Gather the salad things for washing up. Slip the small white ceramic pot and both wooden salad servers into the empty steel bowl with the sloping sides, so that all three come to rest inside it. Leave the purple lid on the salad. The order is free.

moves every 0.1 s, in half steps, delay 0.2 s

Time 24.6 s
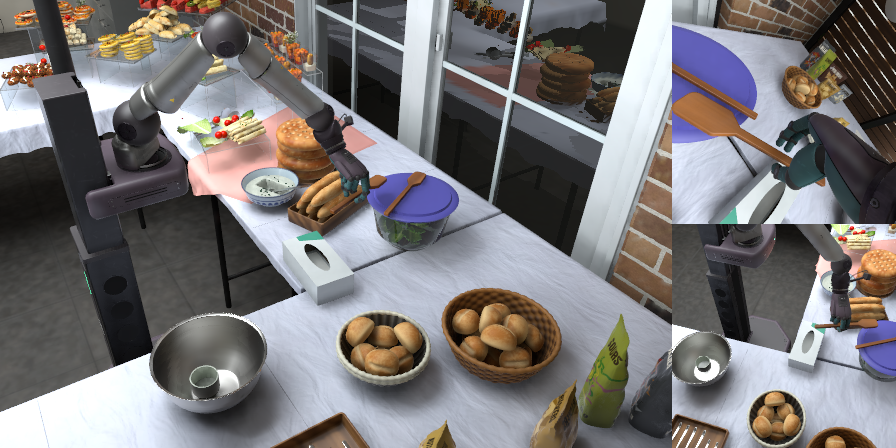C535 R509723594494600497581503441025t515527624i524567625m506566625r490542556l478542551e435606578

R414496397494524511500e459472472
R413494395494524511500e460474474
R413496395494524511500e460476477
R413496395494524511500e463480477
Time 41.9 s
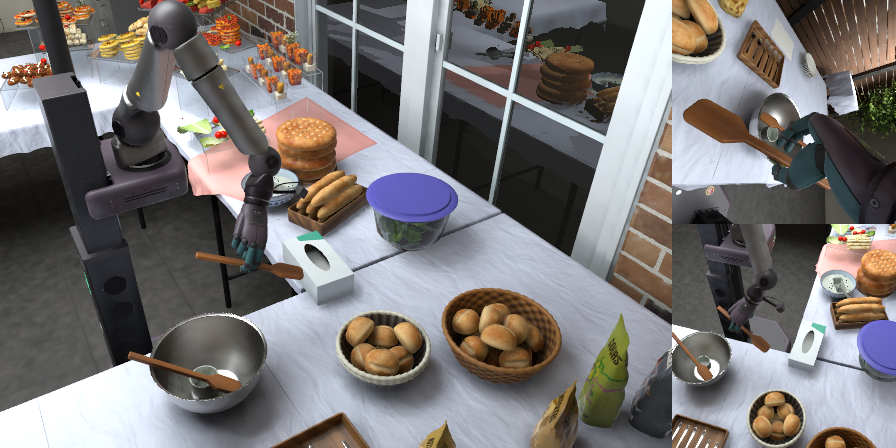C535 R445722519462592500515506401027t513525624i524567626m506567625r490543556l478542550e413596558

R401512403494524511500e488518457
R404518406495520510500e491522454
R409522412495518507500e492526453
R424522428497514506500e495524459
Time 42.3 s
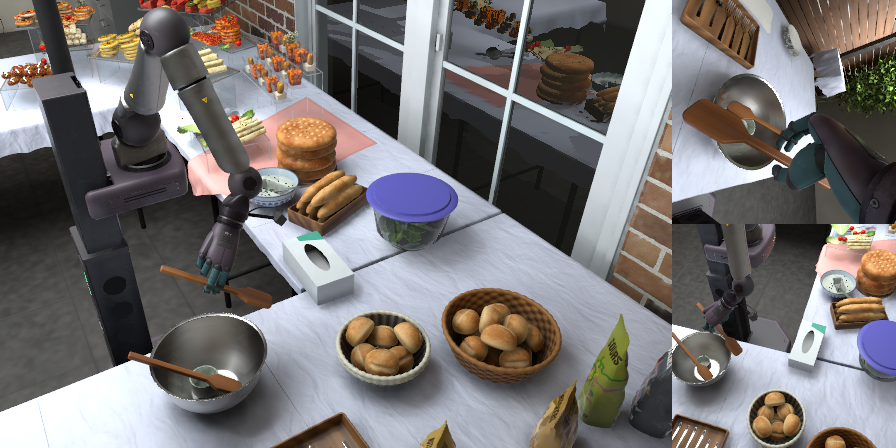C535 R430723504457590503500503400027t513525624i524567626m506567625r490543556l478542550e411598551

R445518448496510504500t503522494e497520467
R467512470e499512482
R486504488
hold
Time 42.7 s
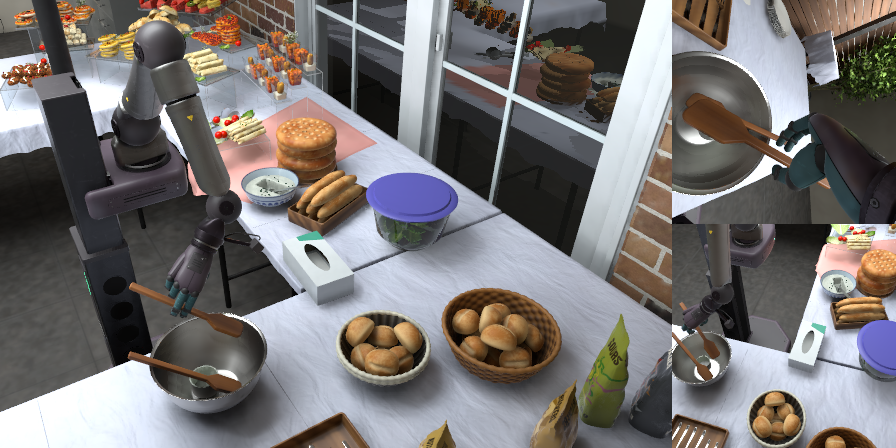C535 R414727488453588506489501401027t513525624i524567626m506567625r490543556l478542550e410602544

hold
hold
hold
Rt504522494i498488497
R500500503
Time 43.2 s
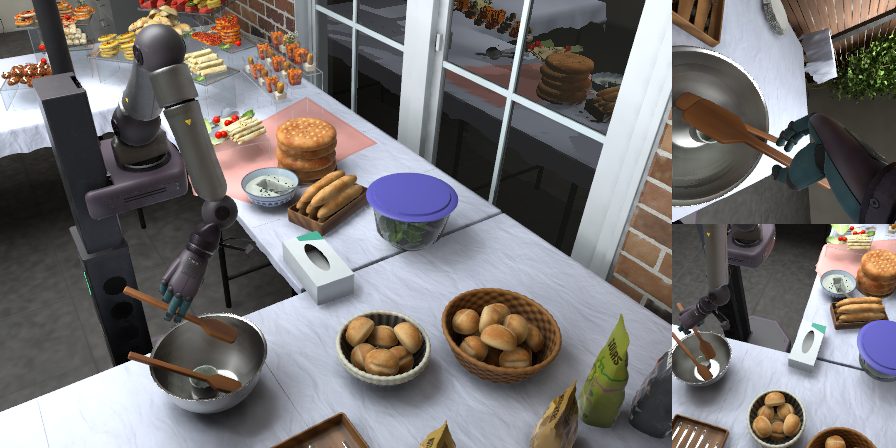C535 R412727486453588505489500401027t513525624i524567626m506567625r490543556l478542550e410603543

hold
hold
R501522504500502500500
R504550502499504501500
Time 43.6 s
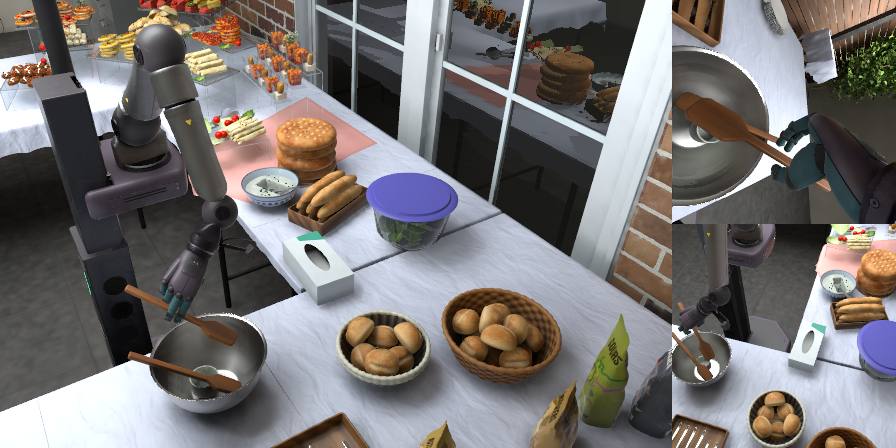C535 R412728486453588505489500401027t515525624i524568626m506567625r490543556l478542550e410603543

R508584500499504501500
R513606499499504501500e557584456
R514608501497504500500e553590457
R511598501e544584465
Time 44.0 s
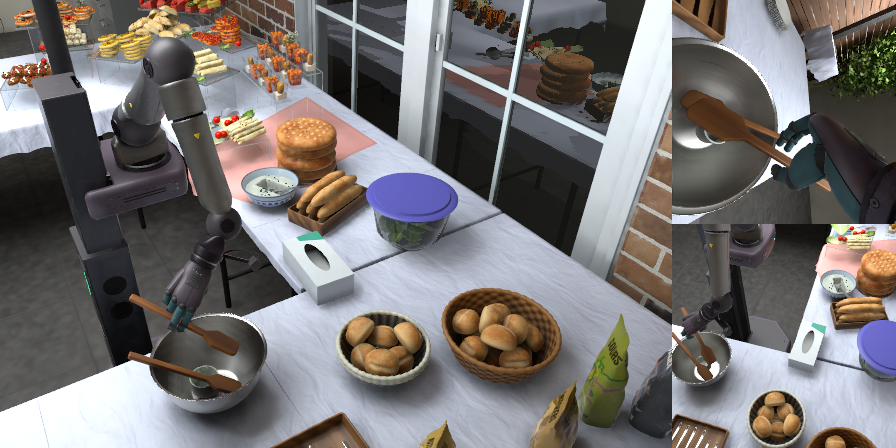C535 R413735487452588506487499401027t515525624i524568626m506567625r490543556l478542550e415608540

R508574500
R504552502t502517496i499491497m500493497
R501530501t501506499i500497499m500498499
R499512501500500500500t500499500i500501500m500501500
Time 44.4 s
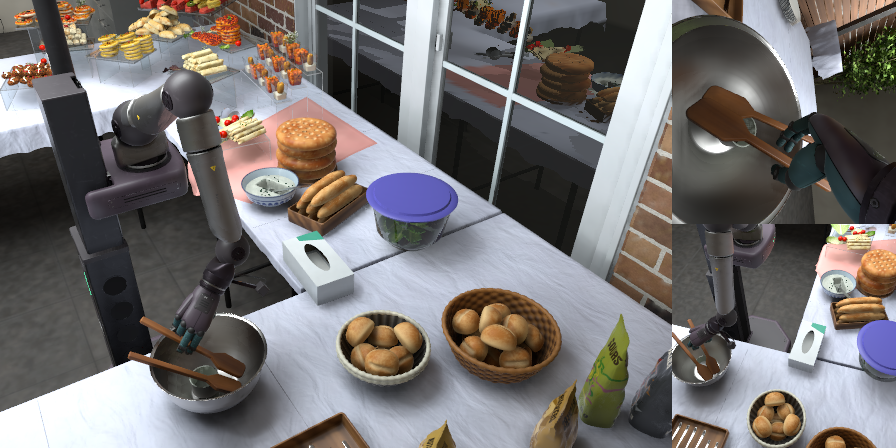C535 R415752486452588506485498401027t515525624i524568626m506567625r490543556l478542550e423623534

Rt500497500i500503500m500503500
R499500501t500495500i500505500m500505500
Rt500493500i500509500m500509500r500498504l500498504
Rt500495500i500506500m500507500r500499504l500499503
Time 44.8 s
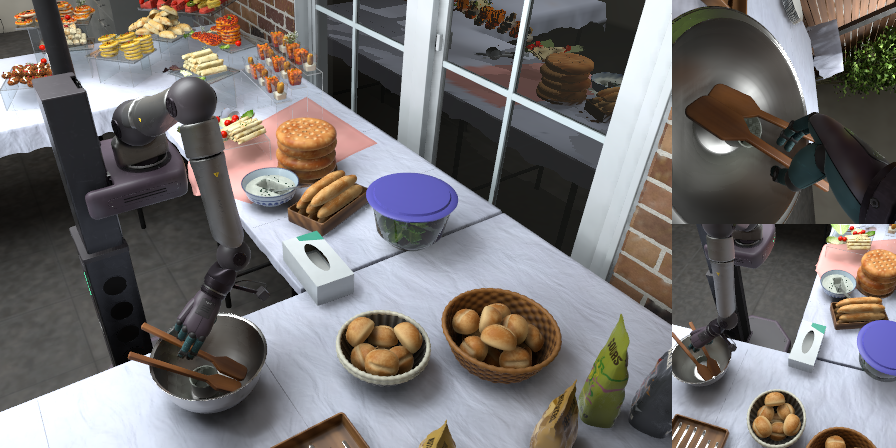C535 R416756486452587506485498401031t515523624i524569626m506568625r490543556l478542550e425626533

Rt500498500i500503500m500504500r500498507l501498506
Rl501499502
Ri500499500r500500504l501498503
Rr500500502l501499503
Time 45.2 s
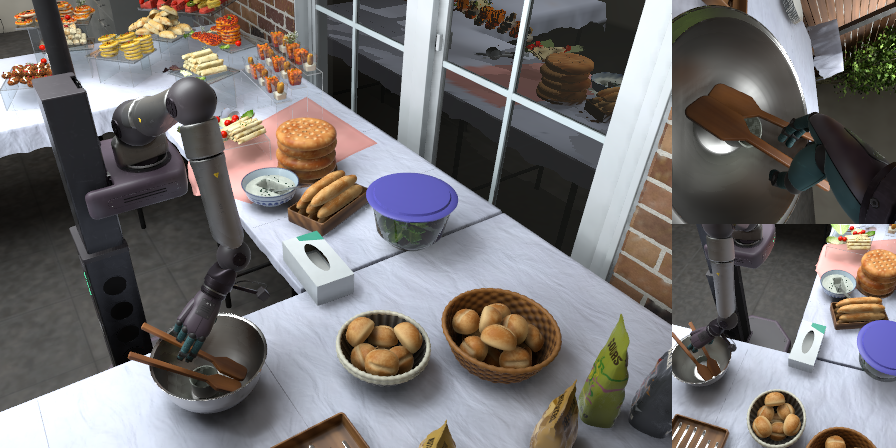C535 R416756486452587506485498401044t514517624i524577626m506576625r490541561l478540555e425626533

Rr500500502
Rr500500502
Rr500500502
Rl500501501
R506488500
R516468499
R526438498499498496500t500491500i500510500m500509500
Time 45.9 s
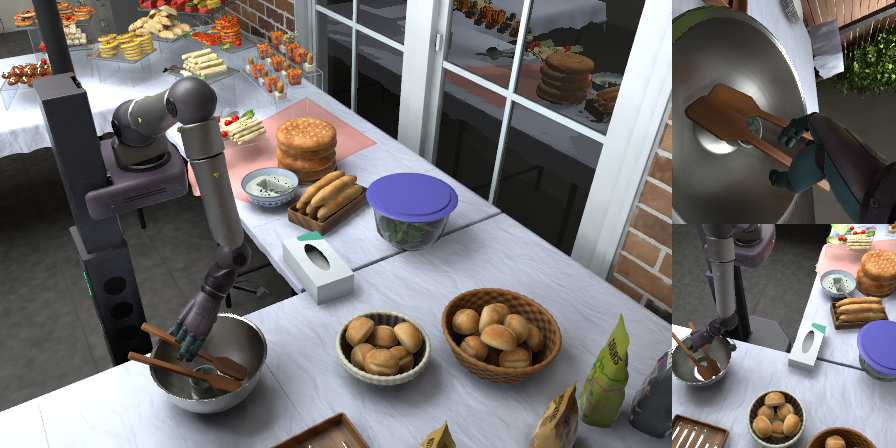C535 R416756486452587506485498401044t515517624i524576626m506576625r490541566l479539559e425626533

R530410497499498490500e462426526
R530388497498496483500e443406535
R527374497498496477500e428396543
R524372497498496474500e424398550
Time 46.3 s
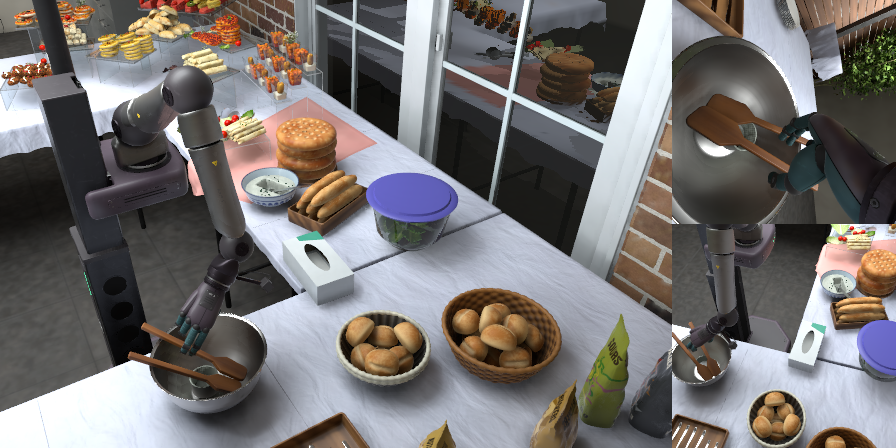C535 R420748486454589505486498401056t514512625i524583626m506583625r490541566l479539559e422619536

R523374498498496474500e422408554
R518390499498496477500e430426550
R517414501499496482500
R508442500
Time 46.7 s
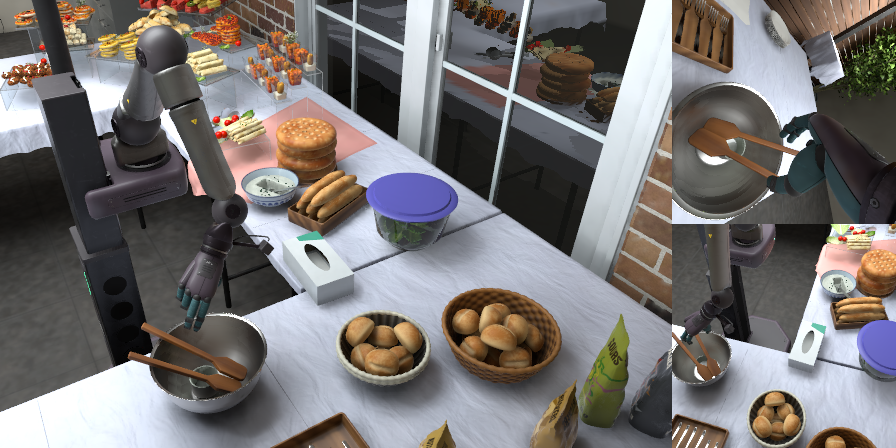C535 R424729485465594503488499401062t514509624i524586626m506585625r490541566l479539560e409602544

R506470500500498494500
hold
hold
hold
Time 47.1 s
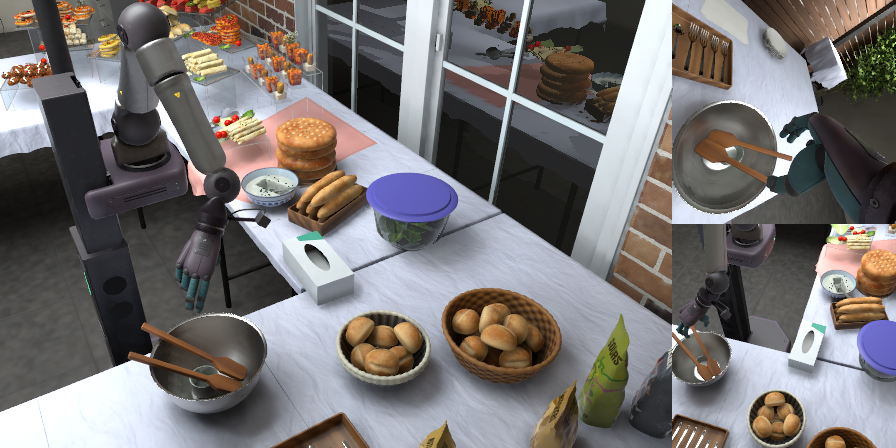C535 R427714485475597502490500401062t514509624i524586626m506585625r490541566l479539560e402594550

hold
hold
hold
hold
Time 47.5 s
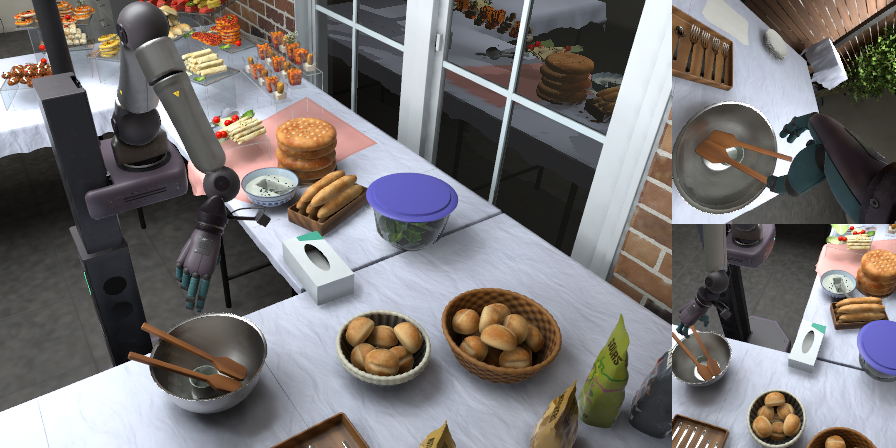C535 R428714485475597502490500400062t514509624i524586626m506585625r490541566l479539560e401594550

hold
hold
hold
hold
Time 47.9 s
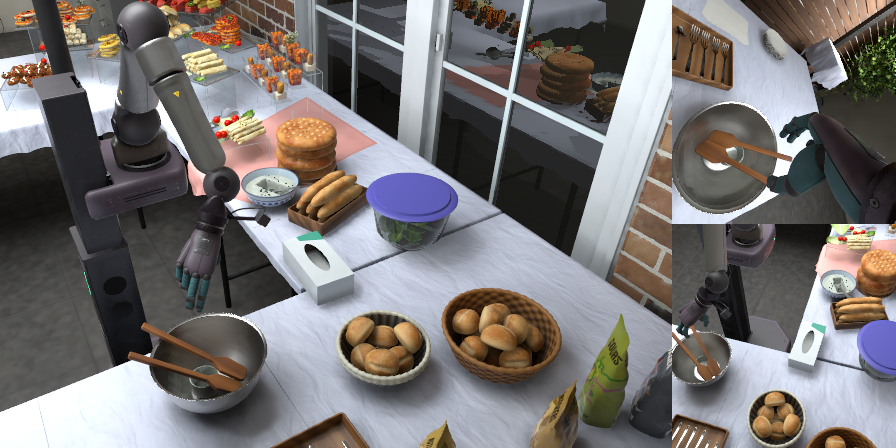C535 R428714485475597502490500400062t514509624i524586626m506585625r490541566l479539560e402594550

done
